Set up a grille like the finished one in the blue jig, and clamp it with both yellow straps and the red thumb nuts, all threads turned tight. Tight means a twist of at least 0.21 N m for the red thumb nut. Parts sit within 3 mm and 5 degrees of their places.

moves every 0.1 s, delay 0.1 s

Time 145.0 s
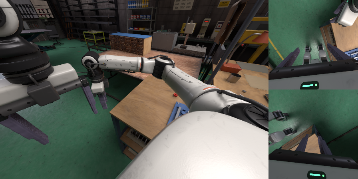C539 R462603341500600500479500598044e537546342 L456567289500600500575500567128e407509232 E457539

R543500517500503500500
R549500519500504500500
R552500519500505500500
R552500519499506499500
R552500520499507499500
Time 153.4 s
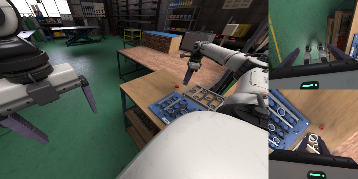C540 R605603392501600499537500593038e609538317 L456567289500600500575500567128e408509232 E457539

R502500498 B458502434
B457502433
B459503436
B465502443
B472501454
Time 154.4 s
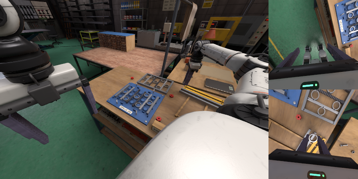C539 R605602392500600500537500593038e608538317 L456567289500600500575500567128e407509233 E457539

R502500499
hold
hold
hold
R496499500
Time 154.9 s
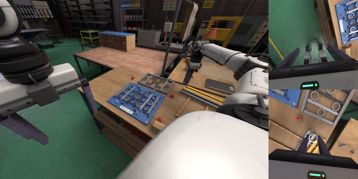C539 R605603392500600500537500593038e609538317 L456567289500600500575500567128e407509232 E457539

R491499500
R481499500
R472500499500501501500
R461500499500502501500
R453500499500503502500
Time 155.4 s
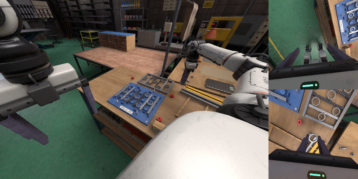C539 R598602392500600500538500593038e608539318 L456567289500600500575500567128e407509232 E457539

R448500499501503502500
R447500499501504503500
R446500499501505503500
R446500499501505503500
R446499500501505503500
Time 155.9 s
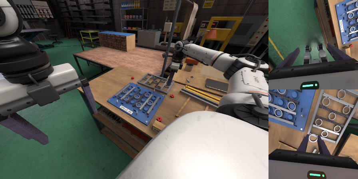C539 R570602392497600501544500590038e603541323 L456567289500600500575500567128e407509232 E457539

R446499500501505503500
R446500499502505503500
R446500499502504503500
R446499500501504503500
R446500500501505503500e473502515
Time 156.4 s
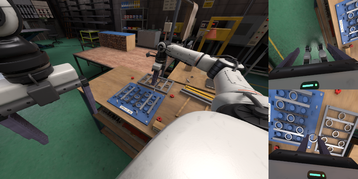C539 R541602392492600505552500585038e592544331 L456567289500600500575500567128e407509232 E457539

R447501500502505502500e471502514
R449504499502504502500
R456516499
R466527500
R481528500
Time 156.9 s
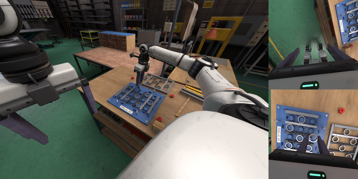C539 R513605393489599507558500581038e576547339 L456567289500600500575500567128e407509232 E457539

R494522500
R500513500
R501505500
R500501500
R500500500500501500500
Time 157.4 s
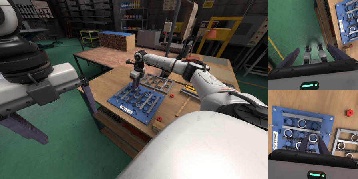C539 R508615393489599508558500581038e573550339 L456567289500600500575500567128e407509232 E457539

hold
hold
hold
R500501500
hold
R500503500
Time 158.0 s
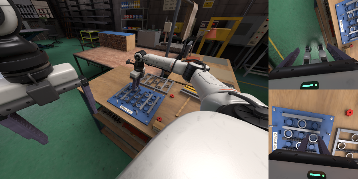C539 R508615393489599508559500581038e573550339 L456567289500600500575500567128e407509232 E457539

R500504500
R501504500
R501503499
R501503499500500499500
R501503500498500497500
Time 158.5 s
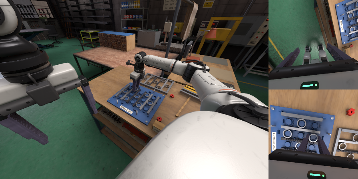C539 R508617393490599508559500581038e573551339 L456567289500600500575500567128e407509232 E457539

R500504500496500495500
R499505500496500494500
R499505500496500493500
R499504500497500494500
hold
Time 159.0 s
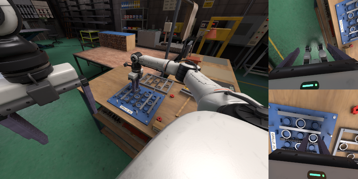C539 R508620393499600500559500581038e565552341 L456567289500600500575500567128e407509232 E457539

hold
hold
R500500500500500501510
R500500500499500500506
hold
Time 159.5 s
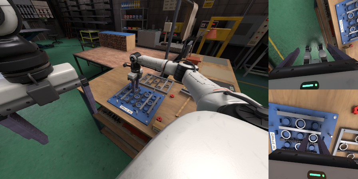C539 R508620393500600500559500581039e563552342 L456567289500600500575500567128e407509232 E457539

R500500500500500500500
R500497500
R500492500
R501483500
R505472499
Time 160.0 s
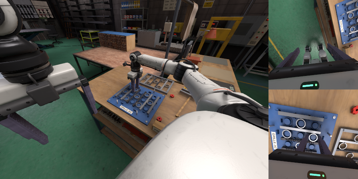C539 R508617393500600500559500581044e563551342 L456567289500600500575500567128e407509232 E457539

R515469497500500500483
R533475494500501500500
R547485491500502500500
R553493490499502500500
R554499490499502500500
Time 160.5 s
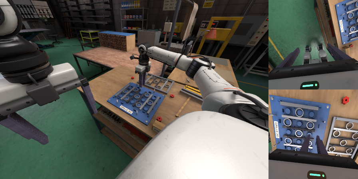C539 R524605389500600501560500580027e576546339 L456567289500600500575500567128e407509232 E457539

R554501490499503500500
R554500490500503500500
R554500490500503500500
R554500490499503500500
R554500490499503499500
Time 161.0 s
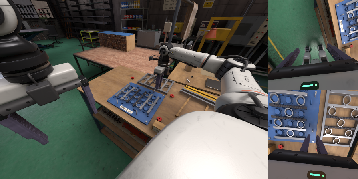C539 R553605383500600500564500576027e599542326 L456567289500600500575500567128e407509232 E457539

R554500490500503499500
R554500490500503500500
R554500490499503500500
R554500490499503500500e519490473
R554500490500503500500e517493474
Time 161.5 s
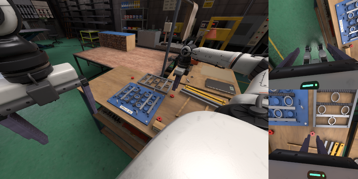C539 R582605377500600500569500573027e613535311 L456567289500600500575500567128e407509232 E457539

R554500490500503500500
R553501490500503499500
R552502490500502499500
R544505492
R529509495
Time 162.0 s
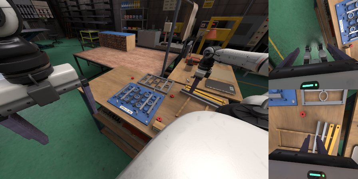C539 R611606371500600500572500570027e620532298 L456567289500600500575500567128e407509232 E457539

R515511498
R506508499
R501504500
hold
hold
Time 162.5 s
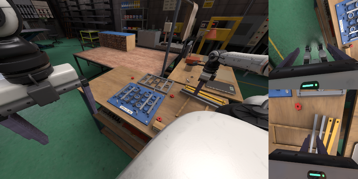C539 R617610370500600500572500570027e621531296 L456567289500600500575500567128e407509232 E457539

hold
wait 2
R502501497
R505502494e503503494
R510504490
R513506487
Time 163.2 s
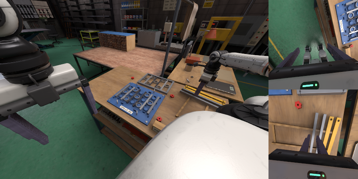C539 R618611368500600500572500570027e622531294 L456567289500600500575500567128e407509232 E457539

R514512486
R512516488
R506515494
R502511498
R500507500
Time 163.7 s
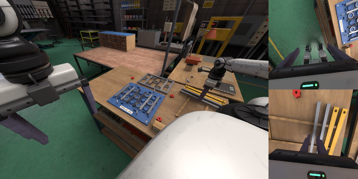C539 R624617362500600500572500570027e623531290 L456567289500600500575500567128e407509232 E457539

hold
hold
R500500500
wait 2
R500500500500501500473
hold
R500500500500500500500
hold
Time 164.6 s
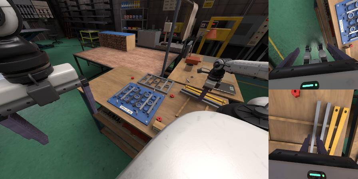C539 R624619362500600500572500569027e623531290 L456567289500600500575500567128e407509232 E457539

hold
hold
R500498500
R500493500
R499483500
R498472500
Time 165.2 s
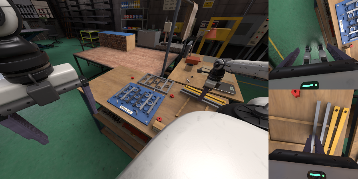C540 R624618362500600500572500569014e623531290 L456567289500600500575500567128e407509232 E457539

R490465499e501495496
R476464497e501496496
R461473496500499500500e500497498
R450486495500498500500
R445495495500497501500
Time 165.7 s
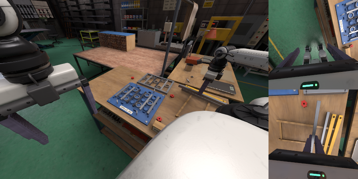C540 R614603362501600500572500569014e624528288 L456567289500600500575500567128e407509232 E457539

R444498494500497501500
R445498494500497501500
R444498494500497501500e493507520
R445498494500497500500e492509522
R444498495500497500500e489509526
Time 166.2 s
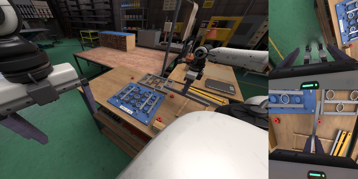C540 R581602359501600500568500573014e620530297 L456567289500600500575500567128e407509232 E457539

R445499494500497501500e486509528
R444498494500497501500e483513531
R445498494
R445498495500497501500
R445498494500497501500
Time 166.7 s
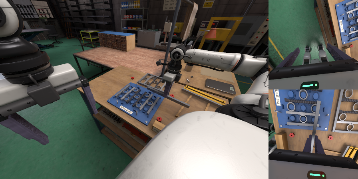C540 R554602357501600500565500576014e613536311 L456567289500600500575500567128e407509232 E457539

R444498494500497501500
R444498494500497501500
R445498494500497501500
R445497494
R445498494500498500500
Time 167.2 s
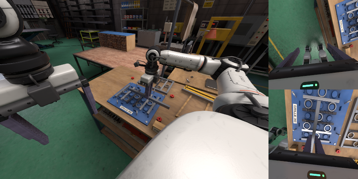C540 R524602354500600499561500579014e594544330 L456567289500600500575500567128e407509232 E457539

R447503495
R451511495501498501500
R463517496
R481519497
R494516499
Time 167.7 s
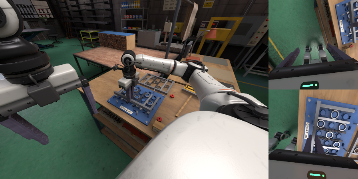C540 R497607352500600500559500581014e570552340 L456567289500600500575500567128e407509232 E457539

R500509500
hold
R501499500
hold
hold
hold
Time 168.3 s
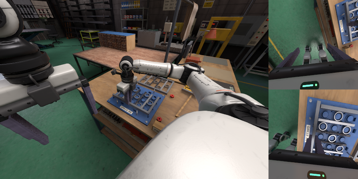C540 R495612352500600500559500581014e569554340 L456567289500600500575500567128e407509232 E457539

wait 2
R501500500
R501502500
R501504500
R500504500
R500503500
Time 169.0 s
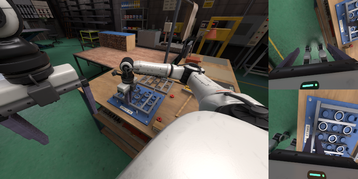C540 R496614352500600500559500581014e570554340 L456567289500600500575500567128e407509232 E457539

R500501500
R501500501500500499500
R501501501
R500502500500500500500
R500503500
